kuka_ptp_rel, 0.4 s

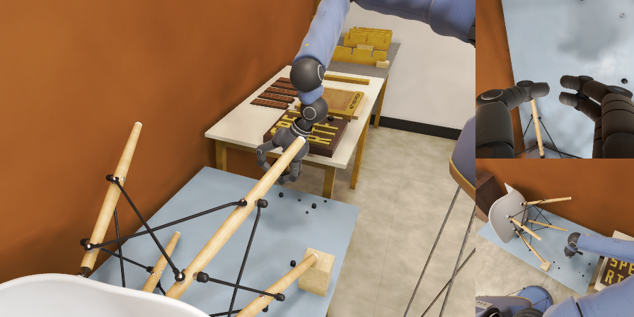R joints 104 73 -135 137 -61 -45 -4, 524 -456 238, 39 -19 -90, -78 46 -43, 15, tips 0 -20 158, 15 17 160, -15 18 160. Torso joints 749. Base. Camera 686 528 889, -5 -86 -51, -100 6 0

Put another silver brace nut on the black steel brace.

PTP_REL {A1 -4.36, A2 7.38, A3 -1.45, A4 -3.29, A5 3.57, A6 6.93, A7 -5.50}
